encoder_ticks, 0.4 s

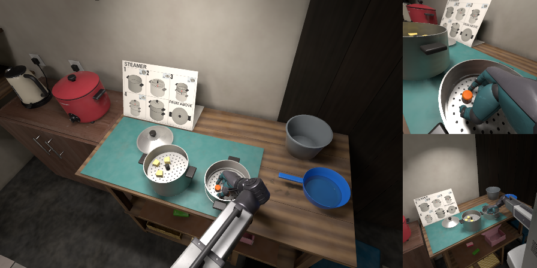R joints 0 80 133 45 -74 -42, 655 160 29, -36 35 -87, 74 68 -4, 18, tips 15 21 122, 15 74 123, 7 35 83, -8 30 75, -18 31 67. Torso joints 622. Base. Camera 319 -100 889, 46 45 -77, 63 -77 -7
2042,2963,133,2563,1207,1571,18,15,21,122,15,74,123,7,35,83,-8,30,75,-18,31,67,622,0,0,2048

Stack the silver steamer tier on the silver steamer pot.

2043,2977,131,2560,1197,1581,24,15,16,122,15,78,123,6,36,86,-9,31,78,-18,33,70,622,0,0,2048
